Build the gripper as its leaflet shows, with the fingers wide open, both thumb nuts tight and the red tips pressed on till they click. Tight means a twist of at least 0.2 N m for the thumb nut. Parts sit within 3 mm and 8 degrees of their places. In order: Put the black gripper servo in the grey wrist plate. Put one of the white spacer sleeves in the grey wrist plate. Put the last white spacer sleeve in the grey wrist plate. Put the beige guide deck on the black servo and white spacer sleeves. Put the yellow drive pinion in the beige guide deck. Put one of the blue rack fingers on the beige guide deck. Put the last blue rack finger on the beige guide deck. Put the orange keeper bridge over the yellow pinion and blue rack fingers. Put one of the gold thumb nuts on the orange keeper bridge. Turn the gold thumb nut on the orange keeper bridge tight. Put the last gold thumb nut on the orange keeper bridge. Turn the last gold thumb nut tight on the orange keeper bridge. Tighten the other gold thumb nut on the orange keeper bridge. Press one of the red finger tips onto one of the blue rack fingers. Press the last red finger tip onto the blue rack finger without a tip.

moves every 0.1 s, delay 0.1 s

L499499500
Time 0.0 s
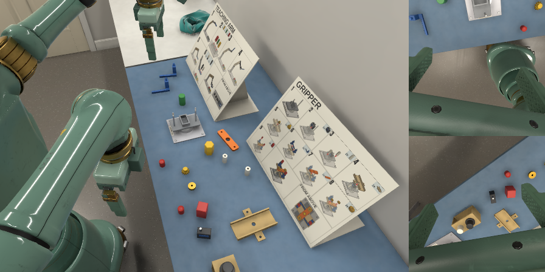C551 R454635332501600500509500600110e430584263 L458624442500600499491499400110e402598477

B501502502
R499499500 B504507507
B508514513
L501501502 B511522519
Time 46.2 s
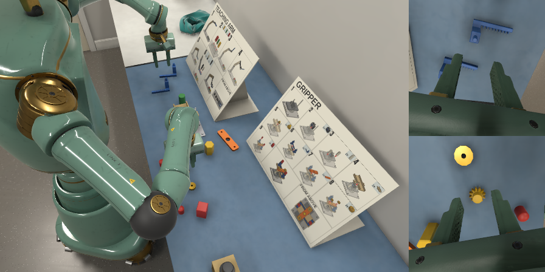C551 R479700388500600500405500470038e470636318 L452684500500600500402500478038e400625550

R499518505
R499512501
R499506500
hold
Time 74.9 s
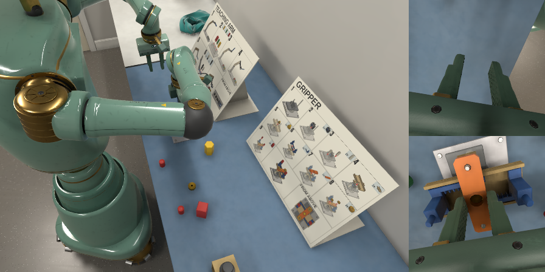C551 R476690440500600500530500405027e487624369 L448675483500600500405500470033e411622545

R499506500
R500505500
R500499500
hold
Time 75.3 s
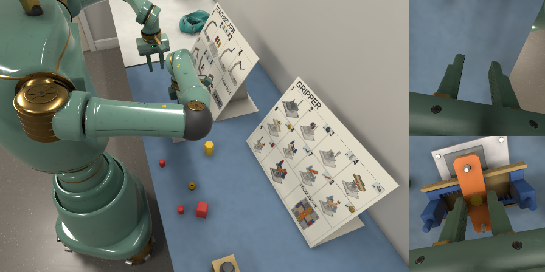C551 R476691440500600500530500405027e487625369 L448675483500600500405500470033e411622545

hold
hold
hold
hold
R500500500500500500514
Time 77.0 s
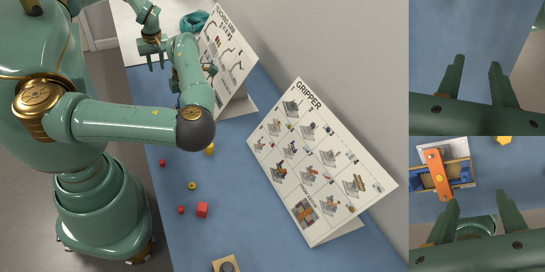C551 R482666412500600501540500408048e485608339 L448675483500600500405500470033e411622545

R511510439499493501500
R510521442499493501500
R509534451499493500500
R507544462500494500500
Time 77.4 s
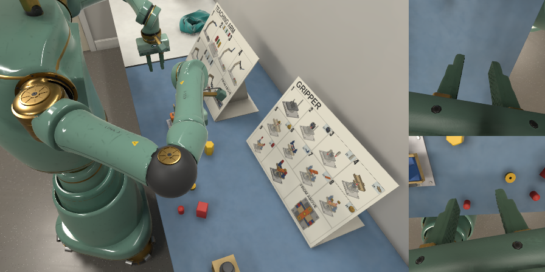C551 R487674389500600500549500413048e475611318 L448675483500600500405500470033e411622545

R505548471500495500500
R503546478499496500500
R502539484499497499500
R502531488500498499500
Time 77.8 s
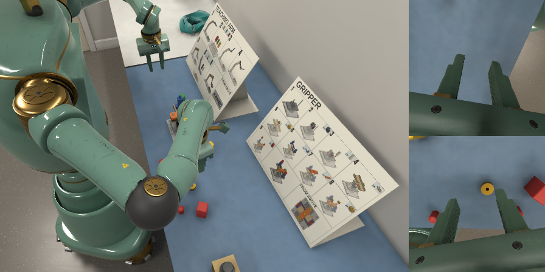C551 R488693379500600500554500416048e470618312 L448675483500600500405500470033e411622545

R501519492
hold
hold
R500499500
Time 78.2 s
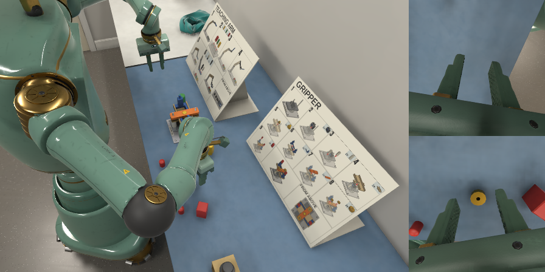C551 R489698377500600500555500417048e469620311 L448675483500600500405500470033e411622545

hold
R494507497
R486518493500501500500
R486524493
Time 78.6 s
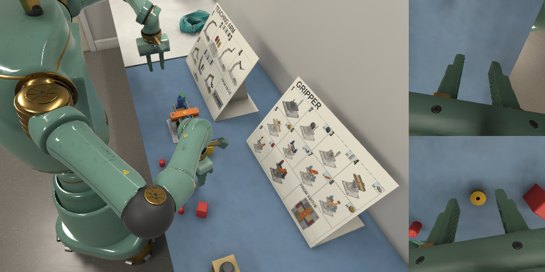C551 R485703375500600500554500416048e468622310 L448675483500600500405500470033e411622545

R493524496500501500500
R498518499
R500509500
hold
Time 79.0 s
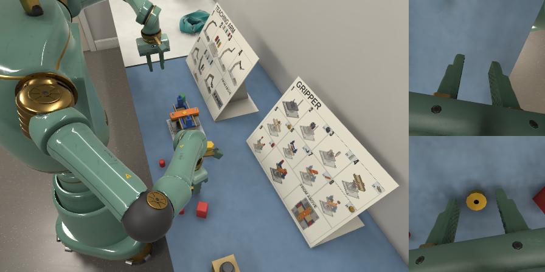C551 R485710375500600500554500416048e467625311 L448675483500600500405500470033e411622545

R499500500
R499500500500500500467
hold
hold
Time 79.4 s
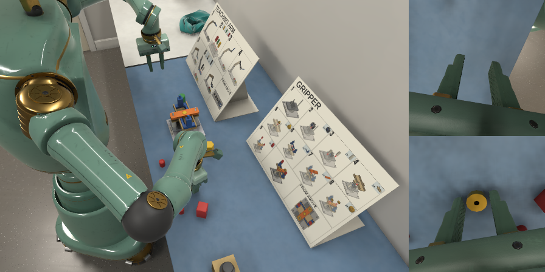C551 R485710375500600500554500416024e467625311 L448675483500600500405500470033e411622545

hold
R500499500
R500491500
R500480500
R500470500
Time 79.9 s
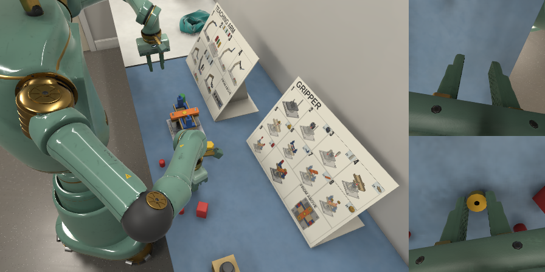C551 R485705375500600500554500416024e467624310 L448675483500600500405500470033e411622545

R499466500
R499474500e499486496
R500488500
hold
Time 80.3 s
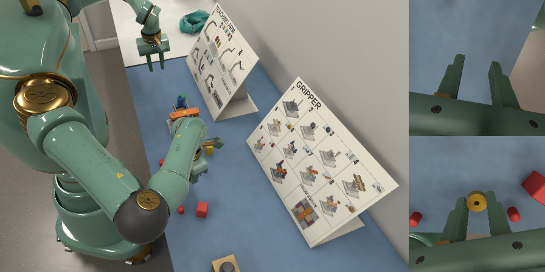C551 R485696375500600500554500416024e466619308 L448675483500600500405500470033e411622545

hold
R498486507500488500500 L500483500
R496473513500475500500 L500467500
R495467517501466500500 L499456499
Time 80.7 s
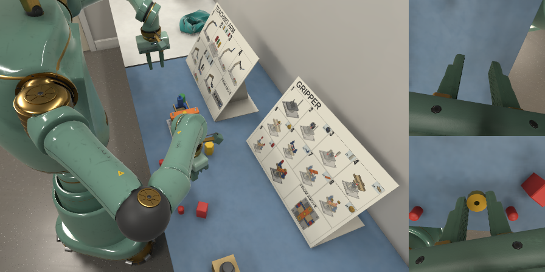C551 R484689378500600500572500431024e468617309 L448667483500600500405500470033e412618546

R494469518501463500500 L499454499
R495472519500461500500 L500458499
R495476519500460500500 L500467500
R494480521500460501500 L500481500
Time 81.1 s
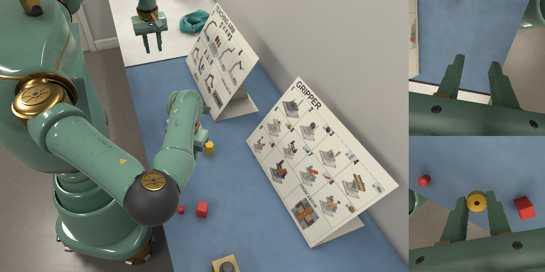C551 R482679385501600500596499474024e472611314 L448652483500600500405500470033e412605545

R494483522500460501500
R494487523500460500500e514485522
R494489523501460500500e512485522
R493492524501461500500
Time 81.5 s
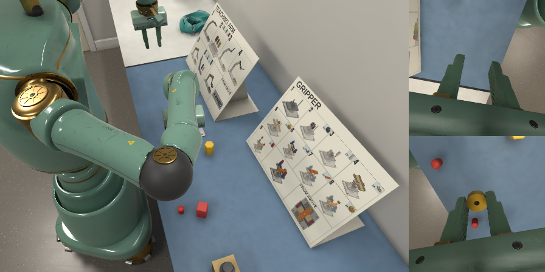C551 R479672396500600500592500538024e478605323 L448650483500600500405500470033e412604545

R493495524501461501500
R493497524500460500500
R493498525500460500500
R493499525501460500500 L499499500
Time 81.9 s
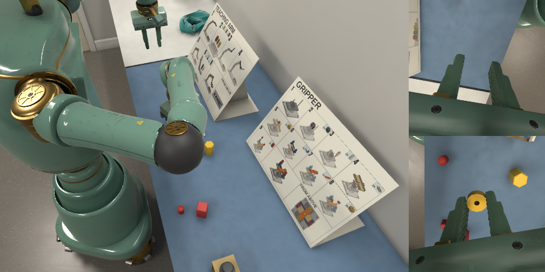C551 R476672405500600499562500579024e483601335 L448650483500600500405500470033e412604545

R493499525501461501500
R493499525501460500500
R492499526500460500500
R492500527500460500500
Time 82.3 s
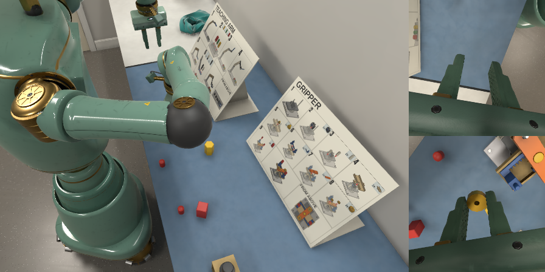C551 R473671418500600499501501600024e486598347 L448650483500600500405500470033e412604545

R492500529501461500500
R492500531501461500500
R491501532501461500500
R490507534501461500500
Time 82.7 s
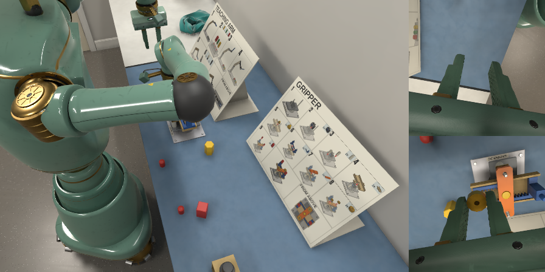C551 R470672431500600500446500584024e487596362 L448650483500600500405500470033e412604545

R490513533500465500500
R493520521500479500500
R497523508501492500500
R500517500
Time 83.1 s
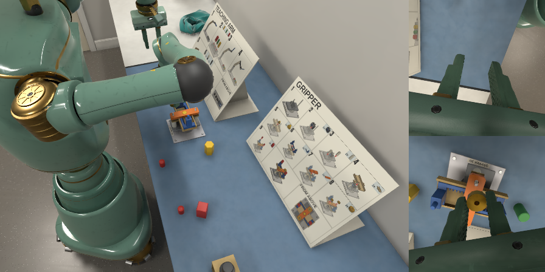C551 R467681438500600500426500567024e487600373 L448650483500600500405500470033e412604545

hold
hold
hold
R499501499
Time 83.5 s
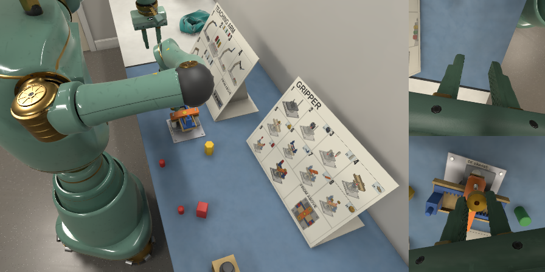C551 R467681438500600500426500567024e487601373 L448650483500600500405500470033e412604545

R498503498
R497504497
R497504497
R498504497
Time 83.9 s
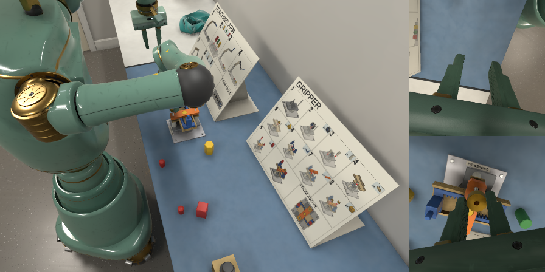C551 R467683437500600500426500567024e487602373 L448650483500600500405500470033e412604545

R498504498
R499504499
R499505500
R500505500
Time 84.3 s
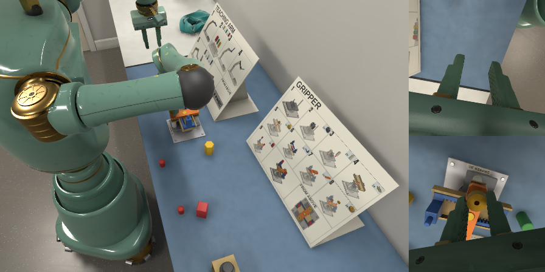C551 R466686437500600500426500567024e488603373 L448650483500600500405500470033e412604545

R500505500
R500505500
R499505500
R499504500
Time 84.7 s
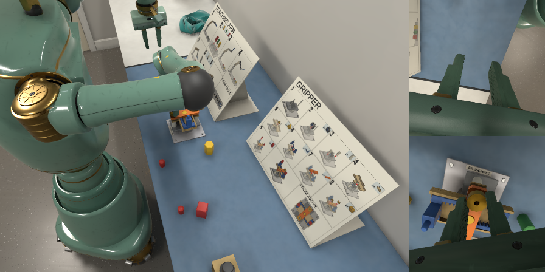C551 R466687437500600500426500568024e488604373 L448650483500600500405500470033e412604545

hold
R500499500
hold
hold
hold
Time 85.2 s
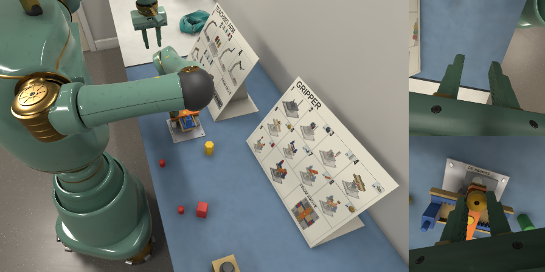C551 R466687437500600500426500568024e488604373 L448650483500600500405500470033e412604545

hold
hold
R499500500500524500505
R498500500499548500500
R498500500499559500500
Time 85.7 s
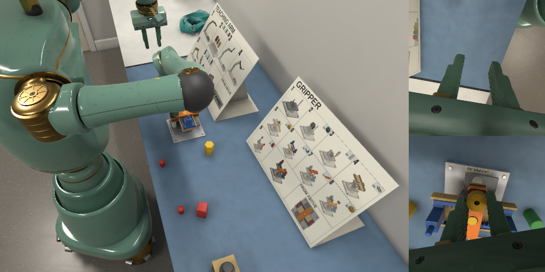C551 R466687437500600500452500588024e488606373 L448650483500600500405500470033e412604545

R498500501500560500500
R498500501500560500500
R498500502500560500500
R498500502500560500500e500520496
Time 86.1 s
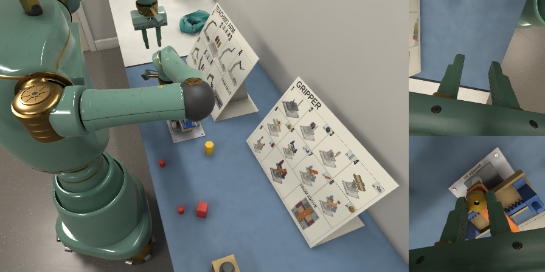C551 R466687437501600499547500588024e488612371 L448650483500600500405500470033e412604545

R498500503500559500500
R498500503500560500500
R498500503501560500500
R499500503501560500500
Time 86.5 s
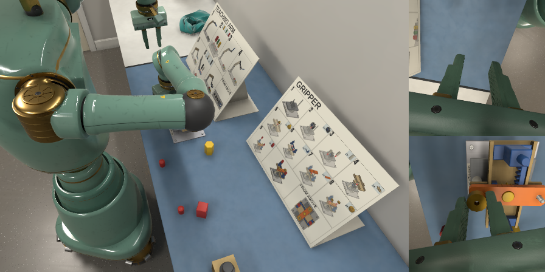C551 R466687437500600499598500522024e488619370 L448650483500600500405500470033e412604545

R499500504501560500500
R499500504501560499500e496523497
R500500504501559499500e495524497
R500500504501560499500
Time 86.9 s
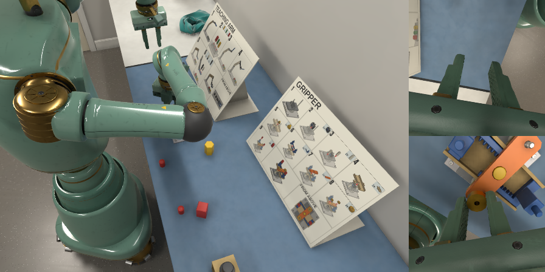C551 R467687437500600499580499440024e486628368 L448650483500600500405500470033e412604545

R501500503501560499500
R501500503501560499500
R501500503501560499500e496513499
R502500503501560499500e499505499
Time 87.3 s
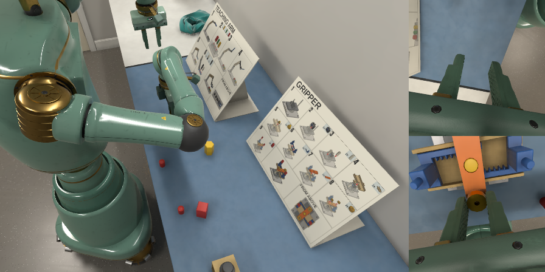C551 R467687437500600499505499400024e485635367 L448650483500600500405500470033e412604545

R502500502501560499500e500500499
R502500502500559499500e500499499
R502500501500560499500e499502500
R501500501500560499500e499504500
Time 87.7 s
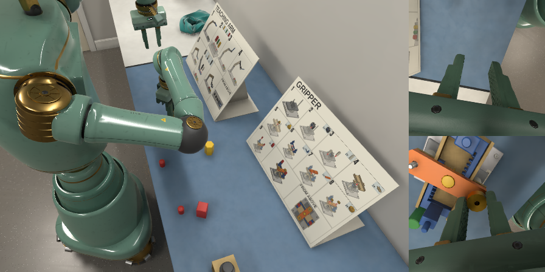C551 R467687437499600500427499431024e484635367 L448650483500600500405500470033e412604545

R501500501500556499500
R501500501500536499500
R501500501500515499500
hold
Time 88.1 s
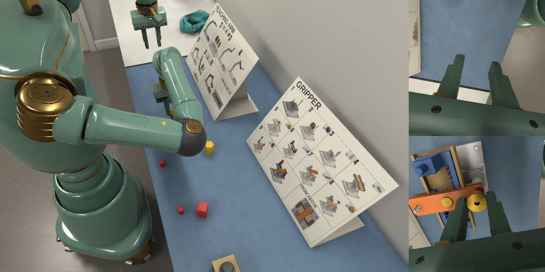C551 R467687437499600499405499469024e484638367 L448650483500600500405500470033e412604545

hold
R500500500500500500500
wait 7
R500500500500500500515
R501500500500499500510
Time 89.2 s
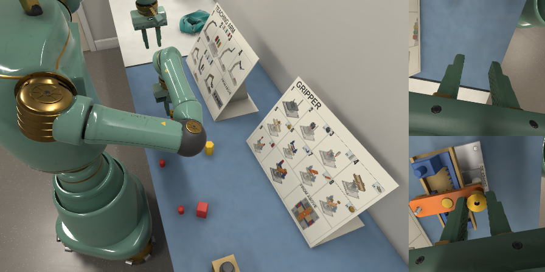C551 R467687437499600499405499469036e484638367 L448650483500600500405500470033e412604545

R501500500501494499500
R500499500501476499500
R499499500500455500500
R500499500500444501500
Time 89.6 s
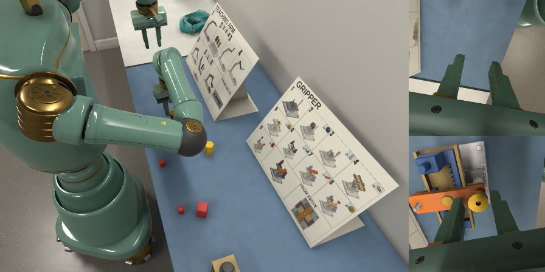C551 R467687437500600500415500447034e485635367 L448650483500600500405500470033e412604545

R500500500500442501500
R500499500501442500500
R499499500501442500500
R499499500500442500500
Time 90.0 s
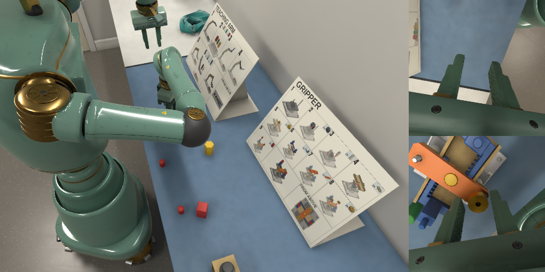C551 R467687437500600500483500401034e487626368 L448650483500600500405500470033e412604545

R499499500500441501500
R499499500501442501500
R499499500501442501500
R499499500501441500500
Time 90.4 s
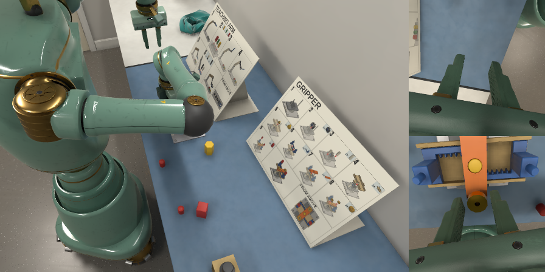C551 R467687437500600500571500430034e488618369 L448650483500600500405500470033e412604545

R500499500500441500500
R499500500500441500500
R499500500500442501500
R499499500501442501500
